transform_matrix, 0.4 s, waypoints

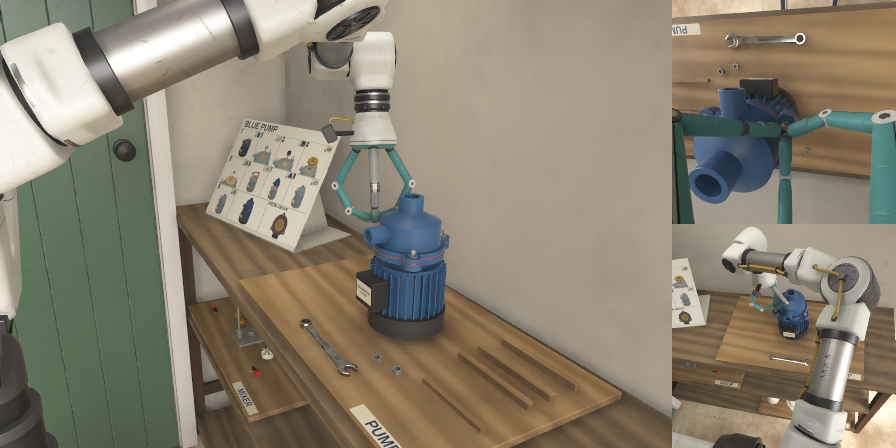R 593 4 162, -4 -17 -99, 46 87 -16, 9, tips 0 -11 167, 9 6 167, -9 7 167. Camera 176 -742 460, 40 86 -31, 91 -42 1
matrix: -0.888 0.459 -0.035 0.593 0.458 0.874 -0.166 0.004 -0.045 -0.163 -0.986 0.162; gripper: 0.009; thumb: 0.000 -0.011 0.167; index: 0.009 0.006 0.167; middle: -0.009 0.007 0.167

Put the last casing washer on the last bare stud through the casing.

matrix: -0.888 0.459 -0.034 0.594 0.458 0.873 -0.166 0.004 -0.046 -0.163 -0.986 0.147; gripper: 0.000; thumb: 0.000 -0.007 0.165; index: 0.003 0.003 0.164; middle: -0.003 0.003 0.164
